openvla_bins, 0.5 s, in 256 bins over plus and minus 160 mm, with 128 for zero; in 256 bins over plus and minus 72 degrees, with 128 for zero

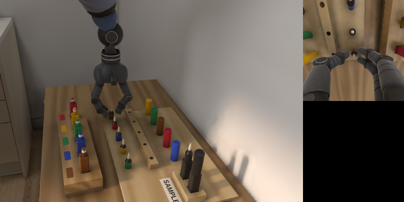R -140 28 920, -6 88 48, -98 4 -20, 24, tips 0 -24 177, 15 22 178, -15 22 178. Camera 517, 6 -88 -47

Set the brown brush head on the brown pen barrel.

128 137 132 128 128 128 40 128 128 128 128 128 128 128 128 128
